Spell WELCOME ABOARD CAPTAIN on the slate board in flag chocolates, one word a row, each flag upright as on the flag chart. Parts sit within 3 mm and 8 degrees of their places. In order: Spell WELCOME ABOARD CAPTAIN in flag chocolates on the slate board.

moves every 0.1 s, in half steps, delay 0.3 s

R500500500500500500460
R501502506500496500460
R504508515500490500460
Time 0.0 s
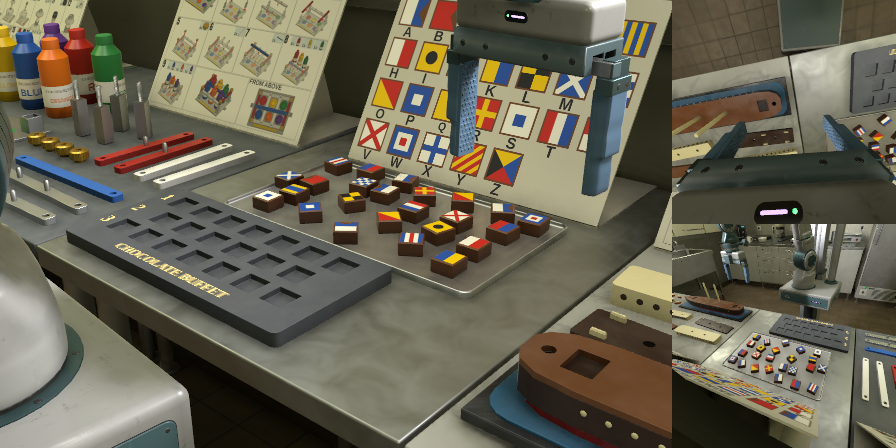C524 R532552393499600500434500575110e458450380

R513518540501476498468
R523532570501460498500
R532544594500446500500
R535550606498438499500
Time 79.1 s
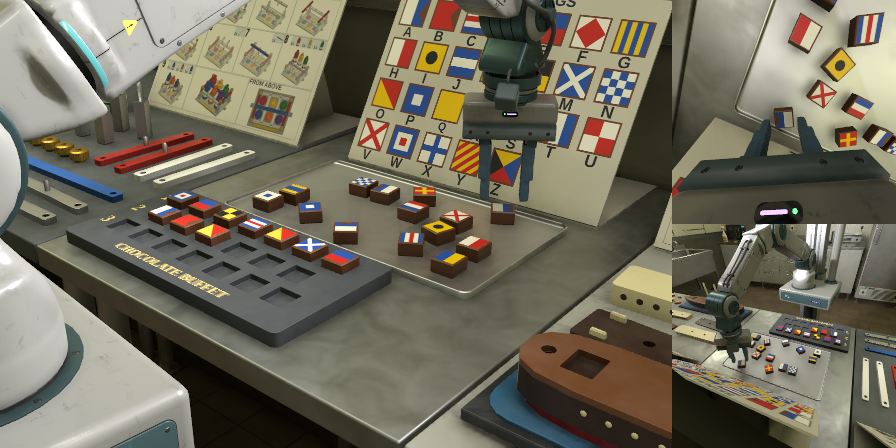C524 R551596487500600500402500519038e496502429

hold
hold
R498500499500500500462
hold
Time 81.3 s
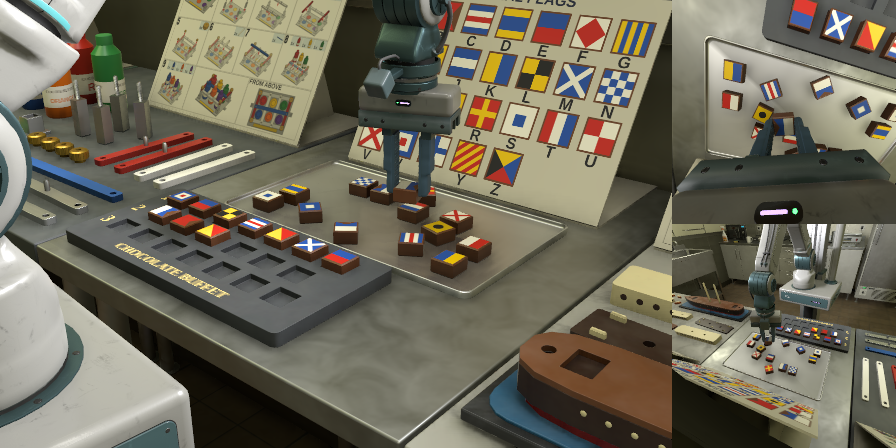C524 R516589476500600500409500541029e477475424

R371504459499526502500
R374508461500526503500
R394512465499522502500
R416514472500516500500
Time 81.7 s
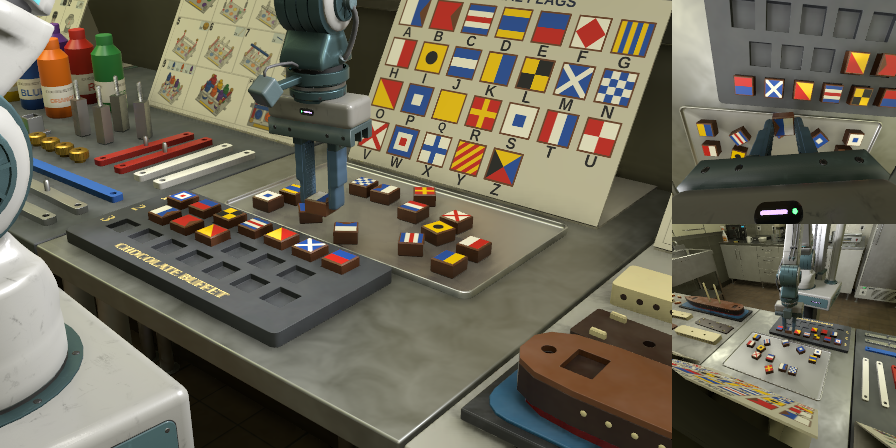C524 R490589468501600500418501557029e462464420

R452516484
R480514493
R497510498499502502500
R500506500
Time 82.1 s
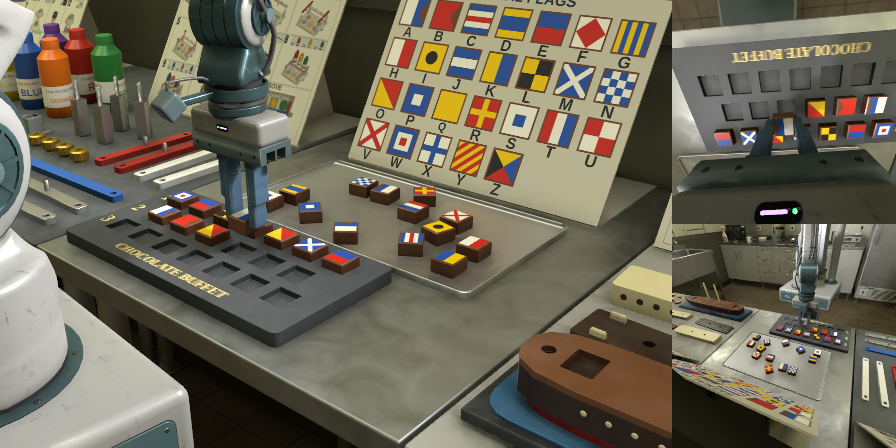C524 R470592461501600500426501568029e450459418

R500502500500500500500
hold
hold
hold
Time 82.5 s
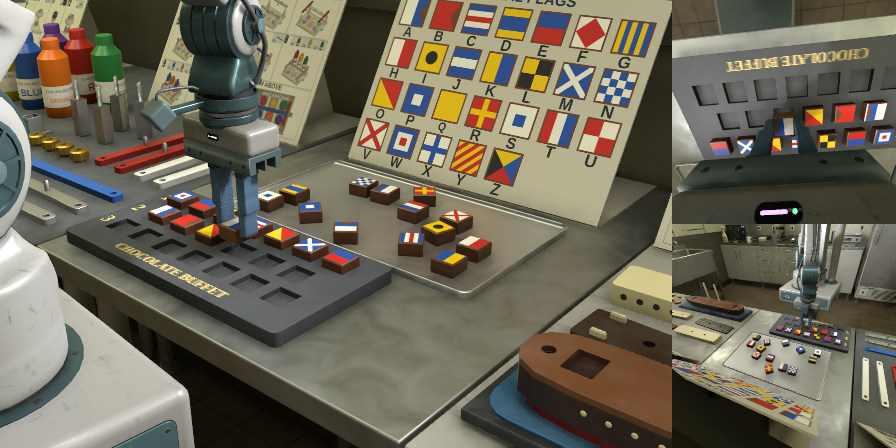C524 R469594461500600499427500569029e449460420

R500508500
R500518500
R500524500
R500524500
R500518500
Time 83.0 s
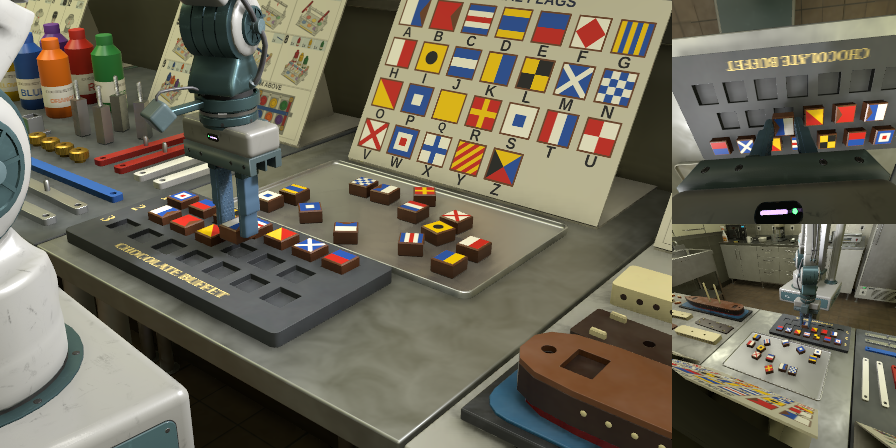C524 R469594461500600500427500568029e450460420

R500512500
hold
hold
hold
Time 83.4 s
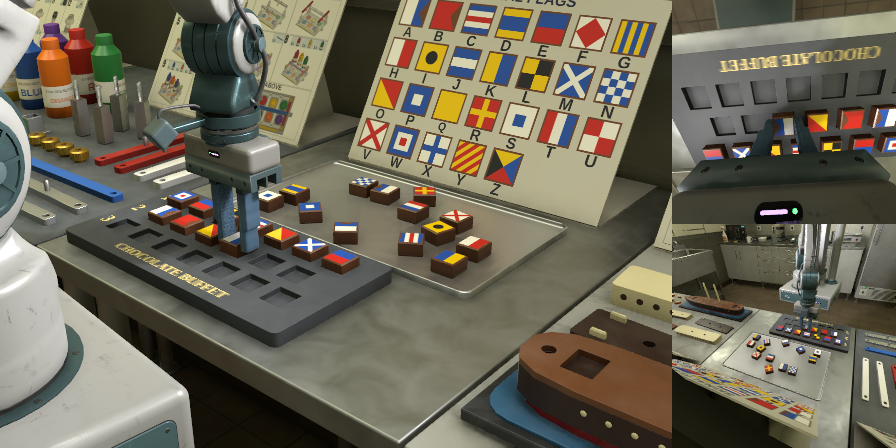C524 R469599461500600499427500568029e451463423

R500500500500500500510
R500500500500500500509
hold
hold
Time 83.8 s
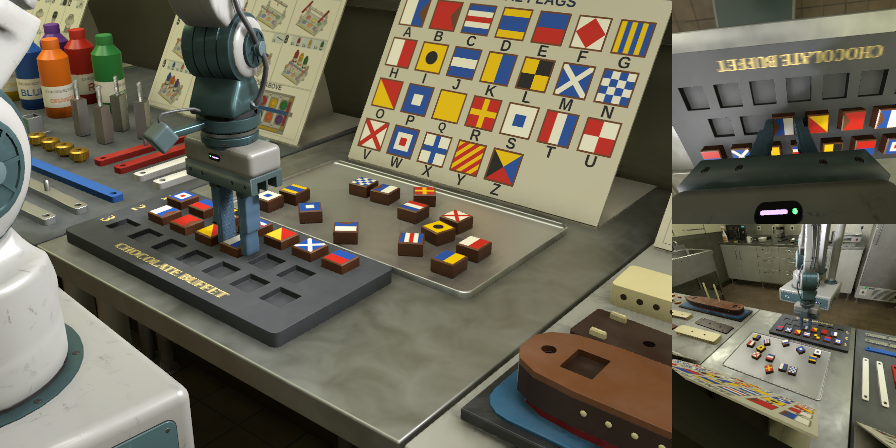C524 R469599461500600500427500568029e451463424

R500498500
R500490500
R500480500
R502472501500498500500
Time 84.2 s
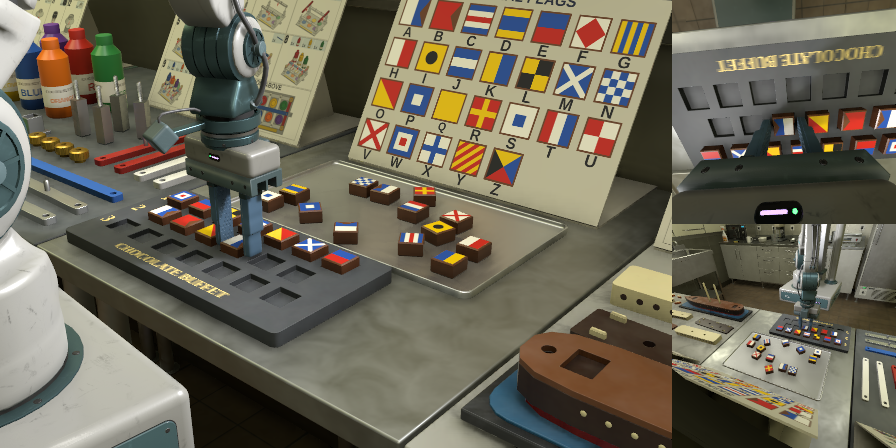C524 R469599461500600500427500568038e451463424

R508468506500496500500
R533470522500490500500
R559478541500482500500
R586488562500474500500
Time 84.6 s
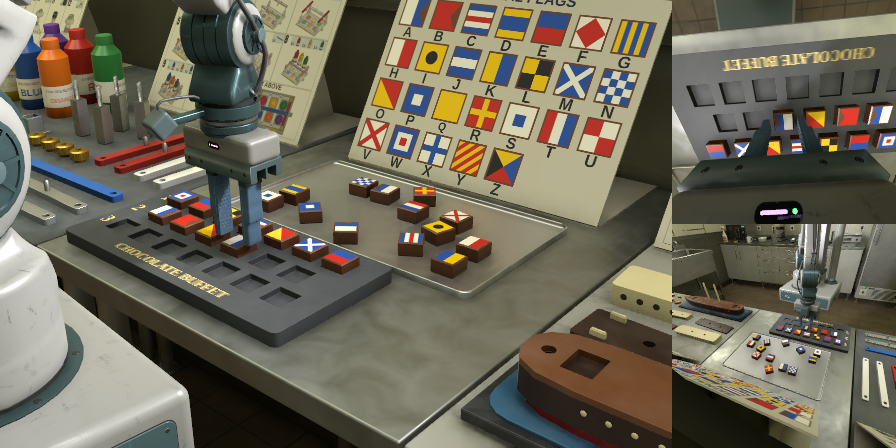C524 R469595461500600500426500568038e450461421

R601498573500468500500
R611500578500466500500
R610502580500464500500
R610500580500464500500
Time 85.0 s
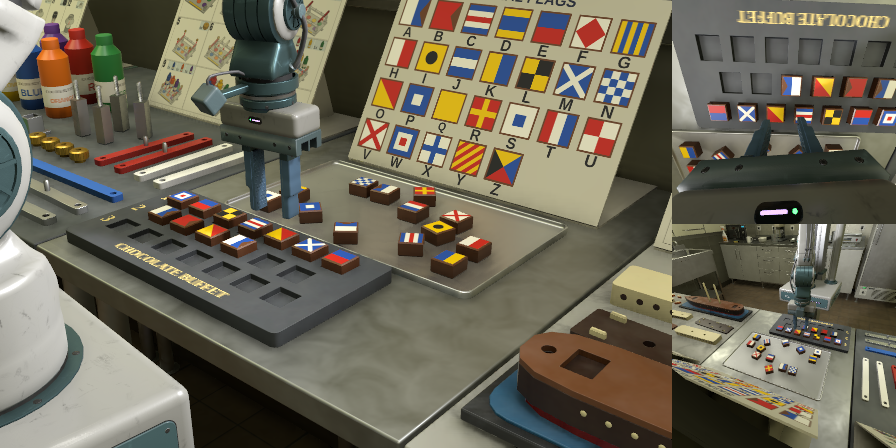C524 R482591470500600500418500557038e455463421

R610502580501464498500
R610504580501466498500
R607508577501466498500
R591512565500472500500
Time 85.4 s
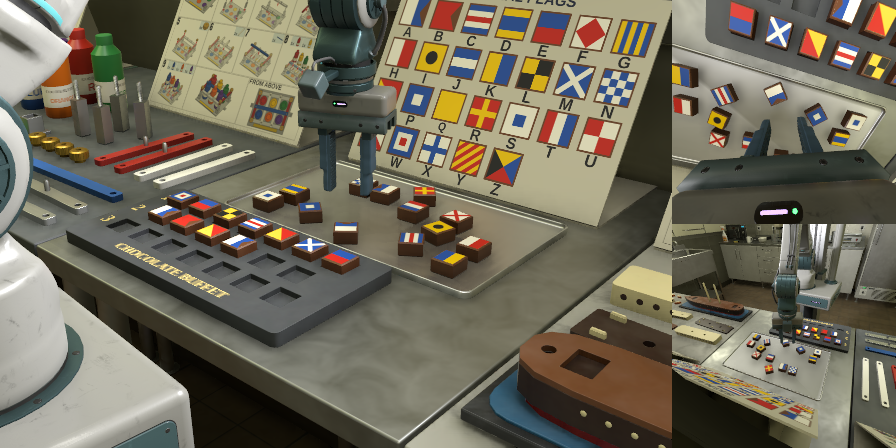C524 R504591486500600499406500534038e469474428

R570516550501478498500
R540518530501488498500
R516516515501494498500
hold
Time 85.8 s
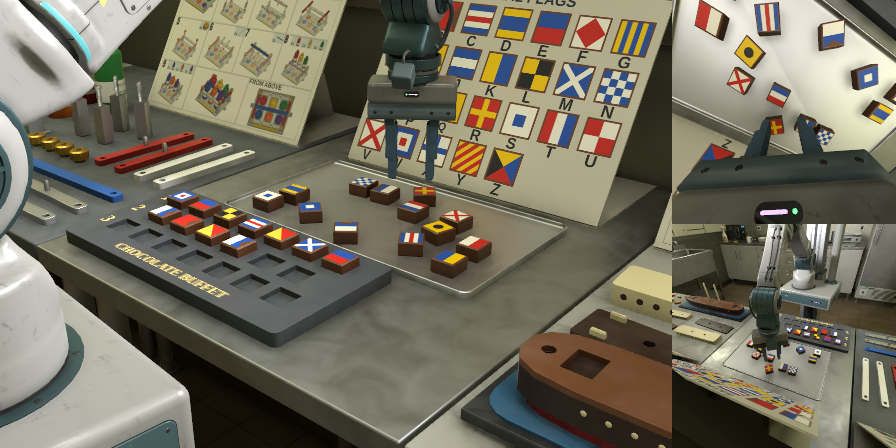C524 R525593500499600499401500514038e482491435

R499504502
hold
hold
hold
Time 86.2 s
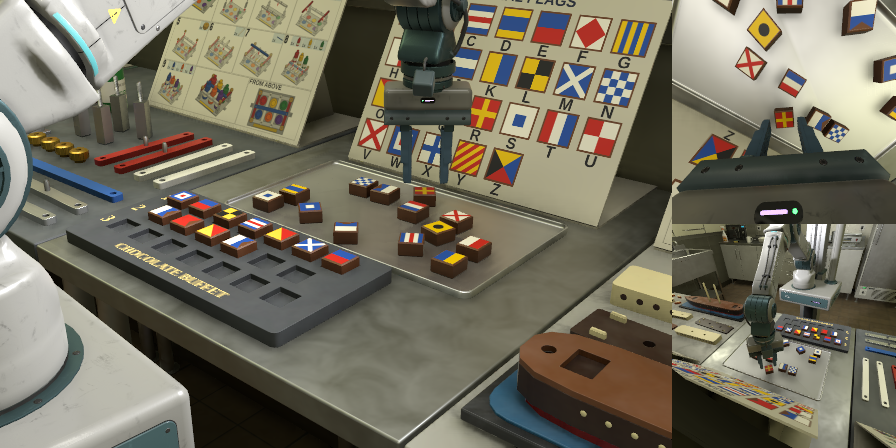C524 R528595503500600499400500509038e485498438

hold
R500512500
R501524498
R501528498
R500522500
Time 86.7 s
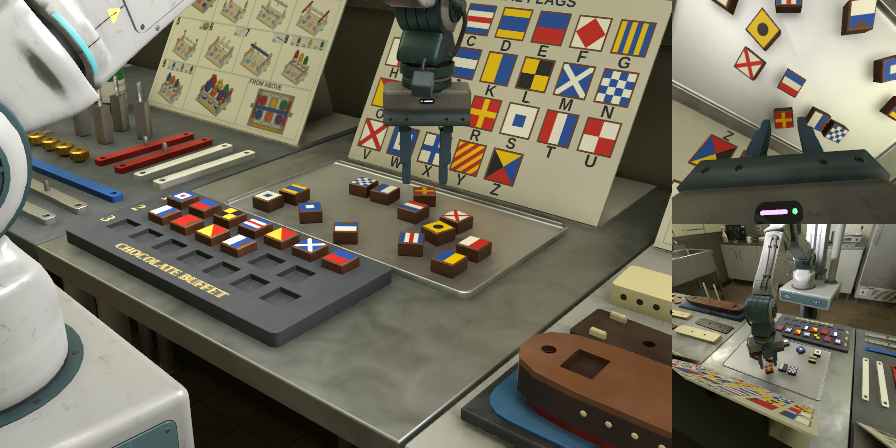C524 R528596503500600500400500509038e485498438

R500514500
hold
hold
R500498500500500500462
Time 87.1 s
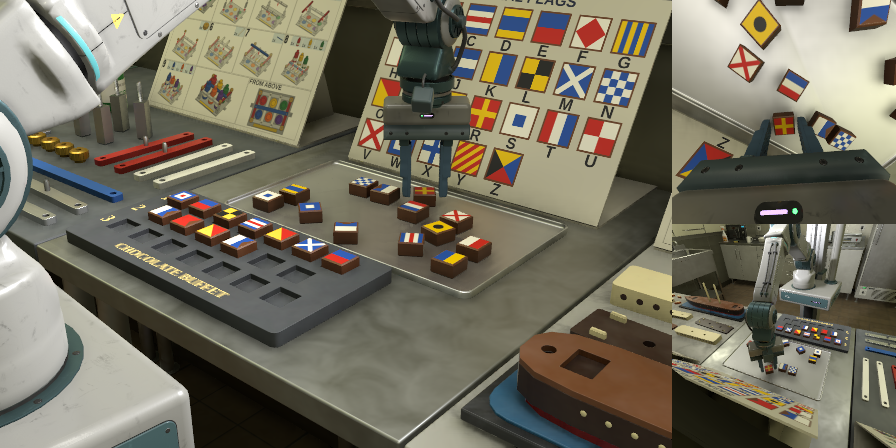C524 R528601503500600500400500509038e486500439

hold
hold
hold
hold
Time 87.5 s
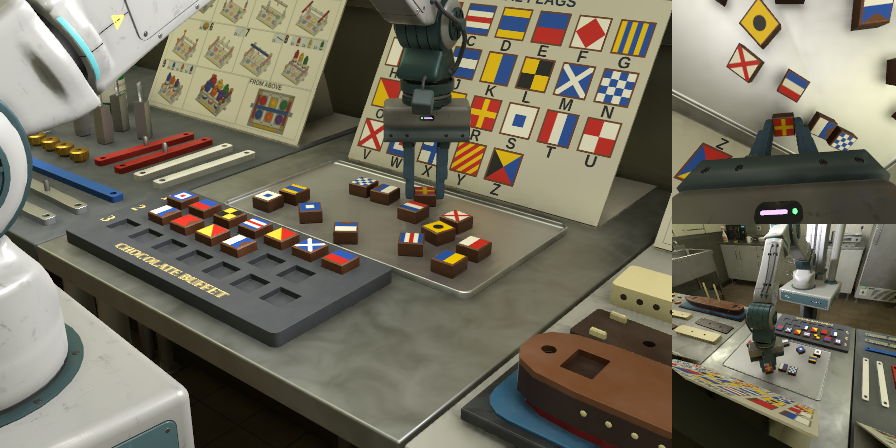C524 R528601503500600500400500509029e486501439

hold
R500486500
R500470500
R497454498
R492450491502502501500
R473456472502510501500
R453466450500520500500
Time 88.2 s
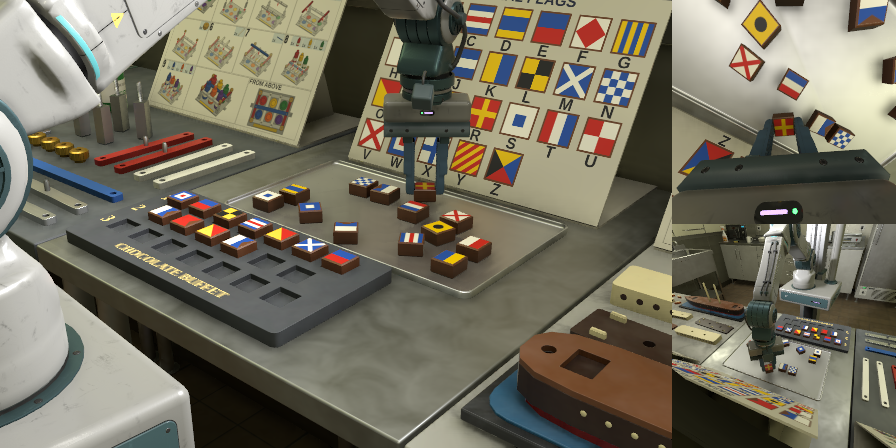C524 R528598503500600500400500509029e485499438

R429480427500528500500
R413490413499532502500
R406498405499534502500
R406500405499534502500
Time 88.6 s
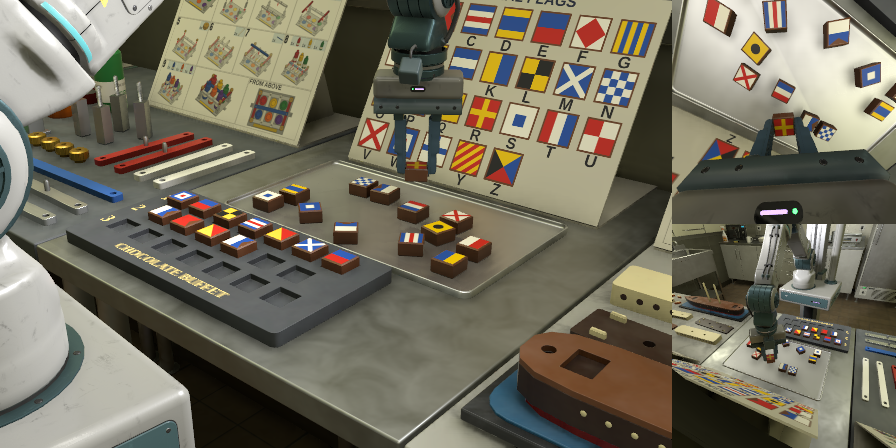C524 R523590498500600500401500516029e481488434

R405500407499536502500
R406500405499536502500
R403502405499536502500
R409506407499534502500
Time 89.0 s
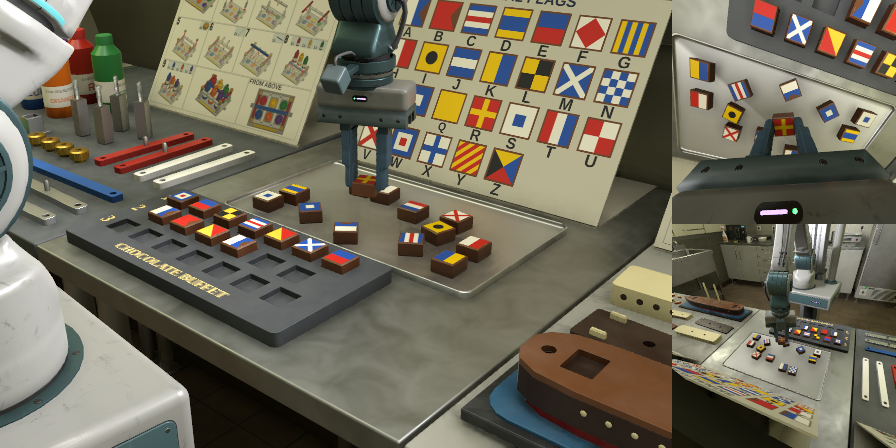C524 R505589480500600501408500538029e470472425

R421510421500528500500
R441514439500522500500
R464516465499512502500
R486516485499506502500
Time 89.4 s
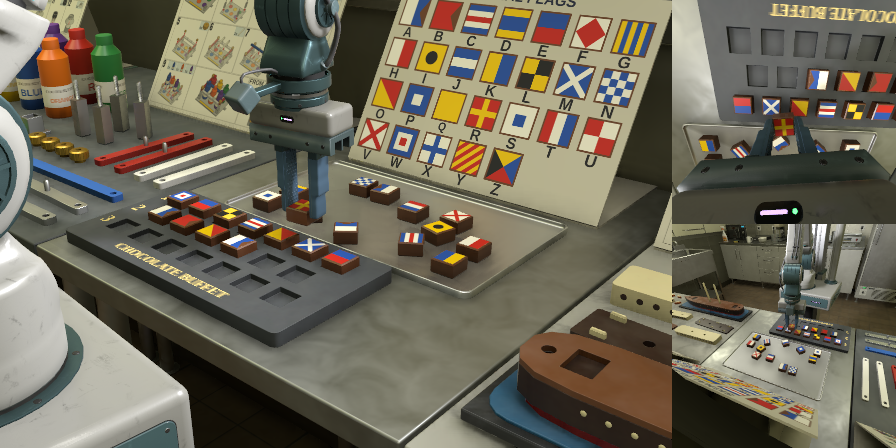C524 R486590461500600500420500560029e459461416

R497512498
R500506500
hold
hold
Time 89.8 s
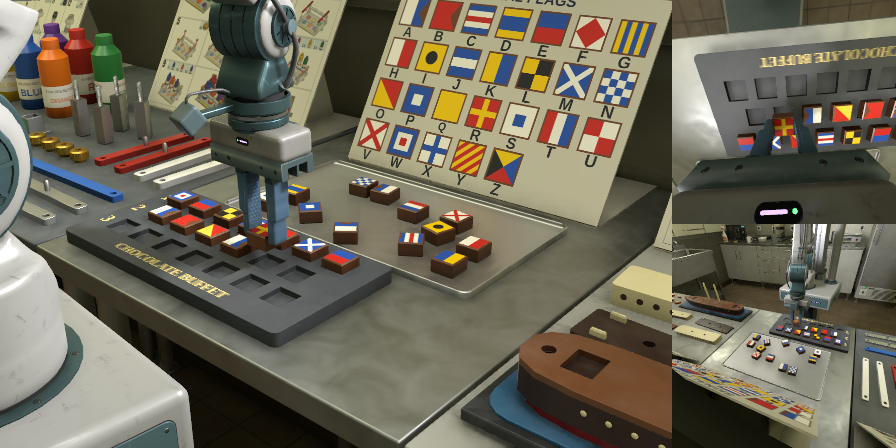C524 R477593453500600500427500568029e455458414

hold
R500508500
R500518500
R500526500
R498524499
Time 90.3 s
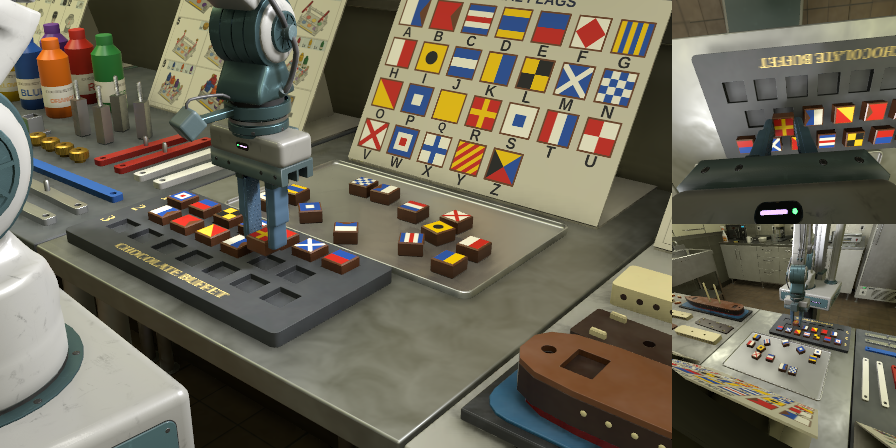C524 R477594453500600500427500568029e455459415

R498518499
R500510500
R502504501
hold
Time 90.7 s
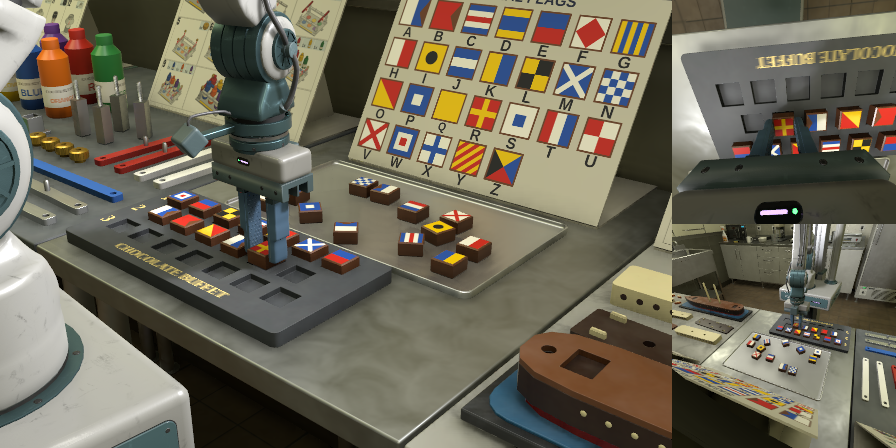C524 R477598453500600500427500568029e457461418

hold
R500500500500500500510
R500500500500500500509
hold
hold
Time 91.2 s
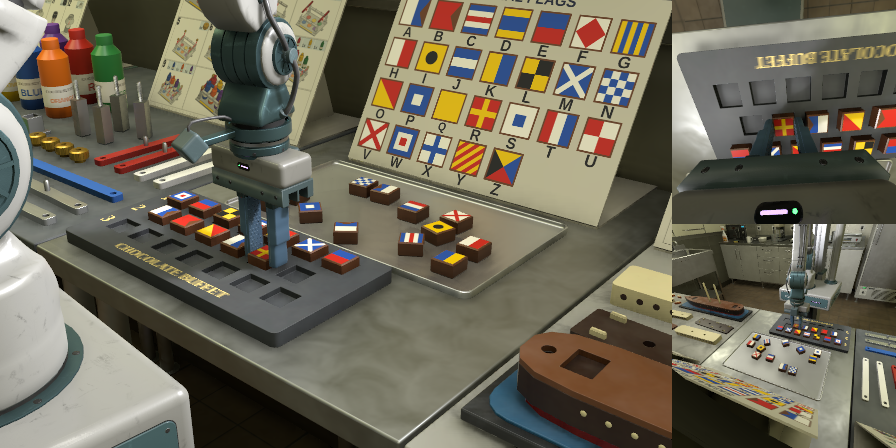C524 R477599453500600500427500568029e457462419

R500496500
R500486500
R500476500
R500468503
R502470521
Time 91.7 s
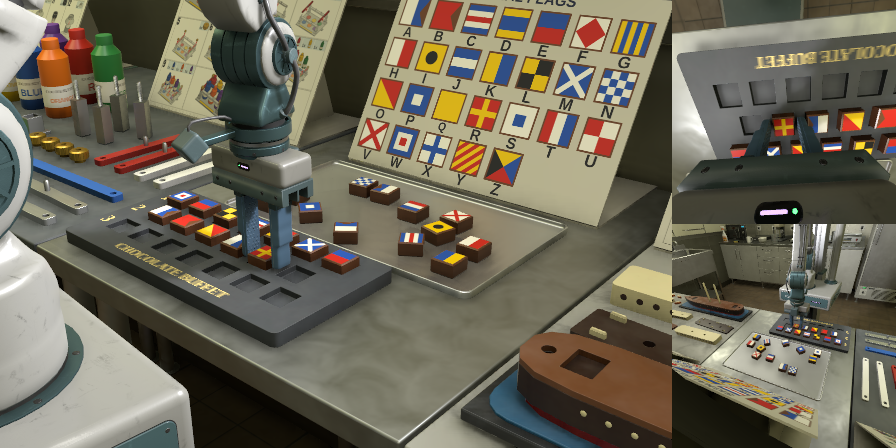C524 R477599453500600500427500568038e457462419

R506474552500498500500
R509484582
R513494607500496500500
R514500622500496500500
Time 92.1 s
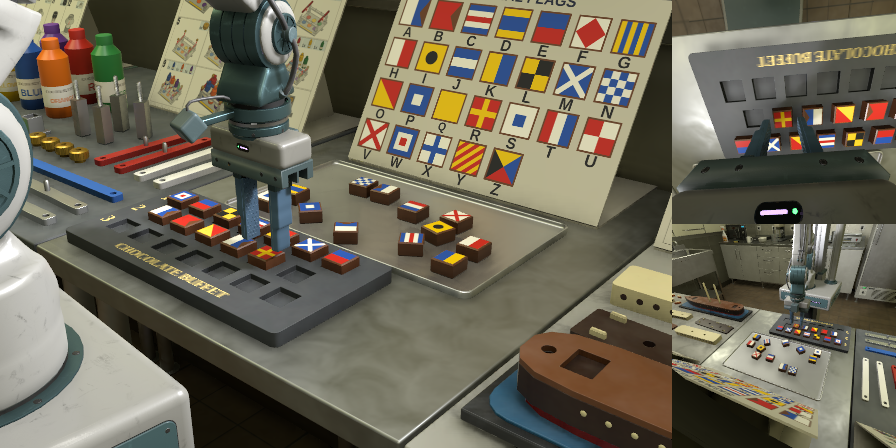C524 R477593454500600500427500568038e455459416

R514502628500496500500
R514502625500496500500
R514504625501496498500
R512510614501496498500
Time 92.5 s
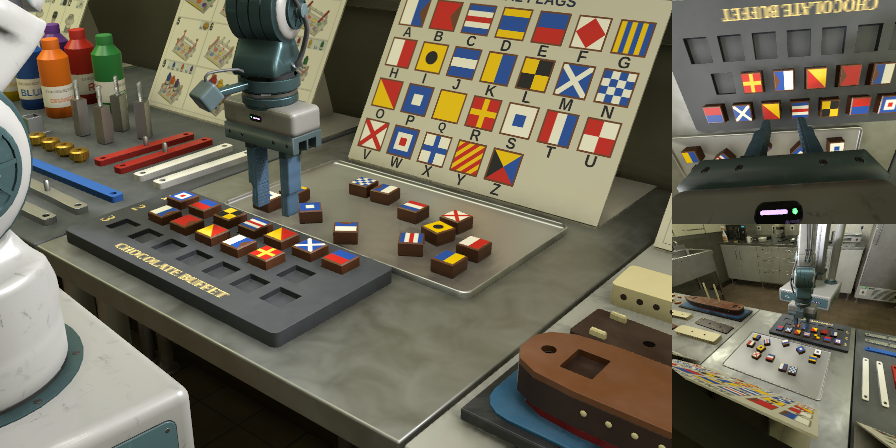C524 R480591474500600500425500566038e456465424

R509516594
R506516562
R504516531
R503512510
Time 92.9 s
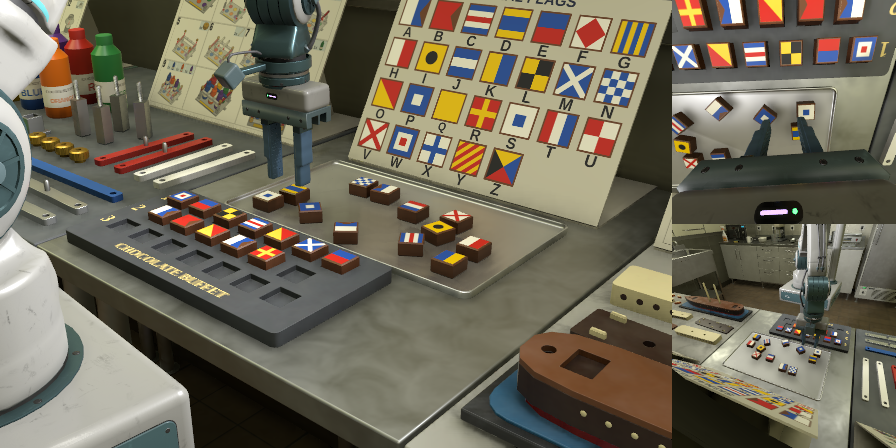C524 R483592499500600499423500564038e457476438

R502508501
hold
hold
hold
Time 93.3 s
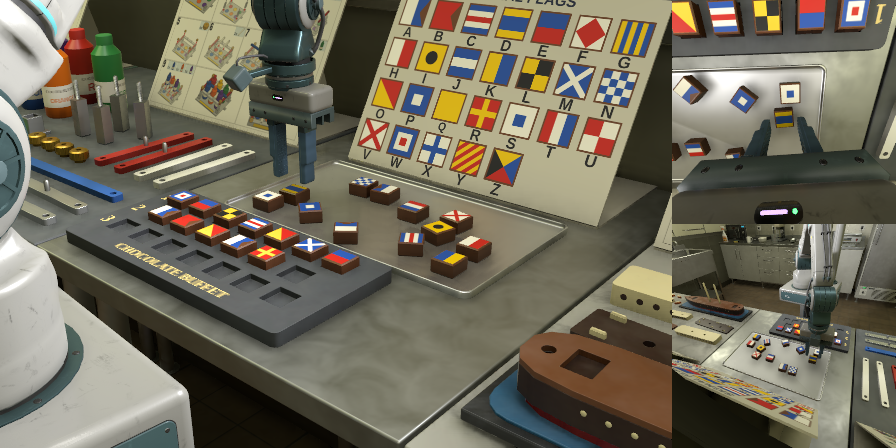C524 R484595507500600499423500564038e458483443

hold
R498512499500498500500
R498524499
R500530500
R500524500
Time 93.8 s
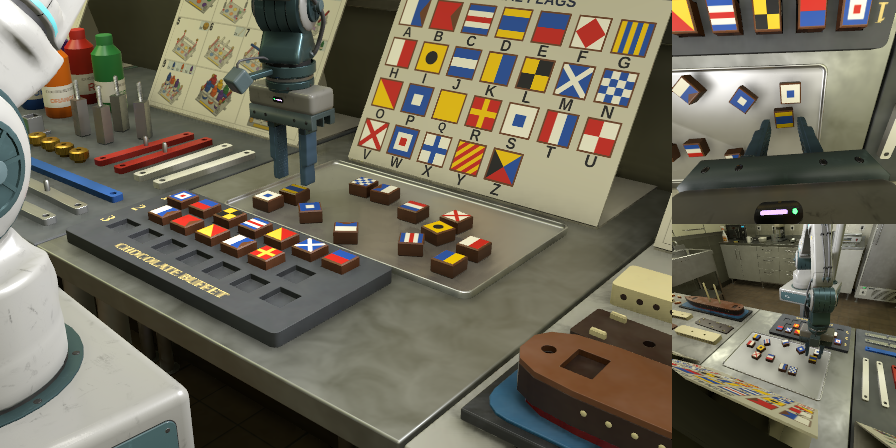C524 R484596507500600500423500564038e458483443

R500512500
hold
hold
R500500500500500500462
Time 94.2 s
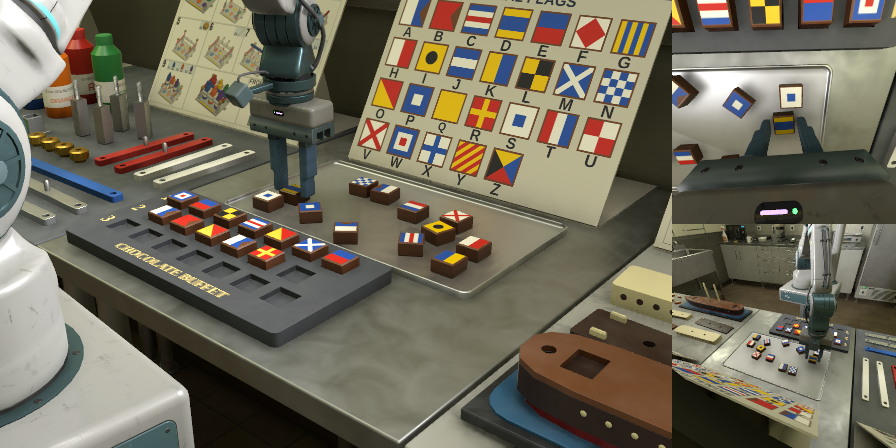C524 R484601507500600500423500563038e459486445

hold
hold
hold
hold
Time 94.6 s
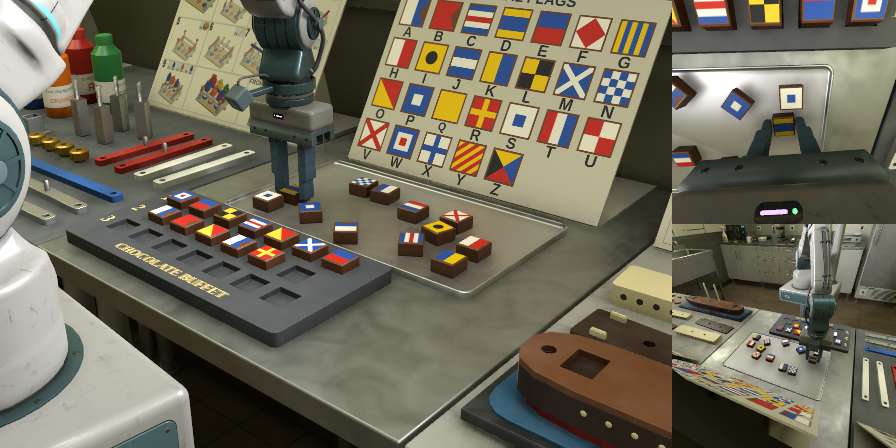C524 R484601507500600500423500563029e459486445

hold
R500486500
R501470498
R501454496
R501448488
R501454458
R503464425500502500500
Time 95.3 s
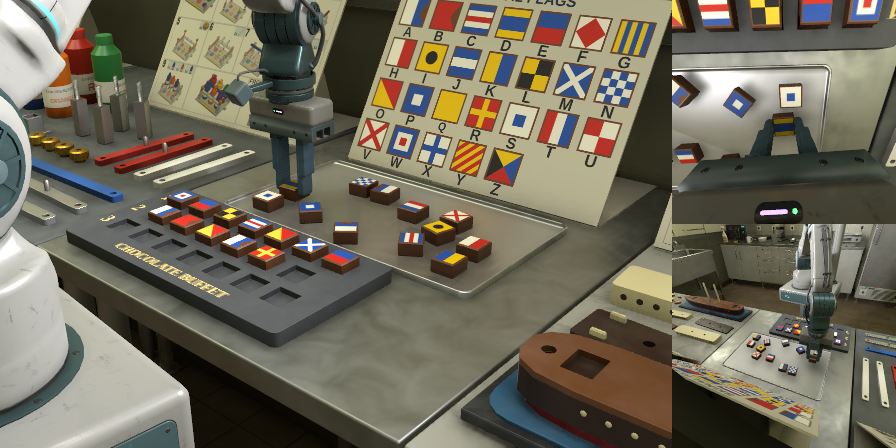C524 R484599507500600500423500563029e459484444

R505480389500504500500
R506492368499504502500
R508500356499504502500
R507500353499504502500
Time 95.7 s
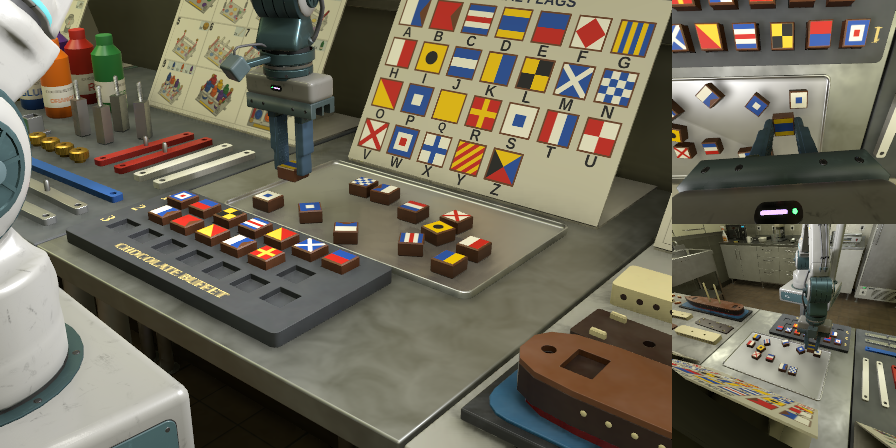C524 R484590500500600500423500564029e457476437

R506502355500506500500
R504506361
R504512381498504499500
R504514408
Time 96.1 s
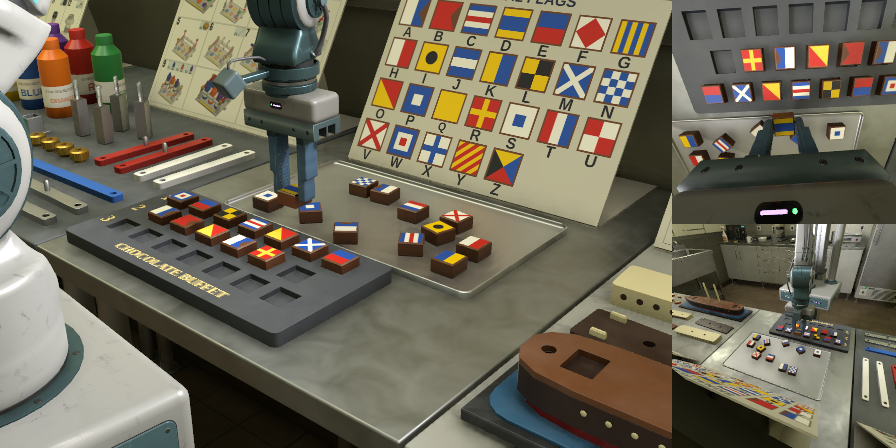C524 R485589472500600500425500566030e458464422

R502516447497502500500
R502516477
hold
R500506500
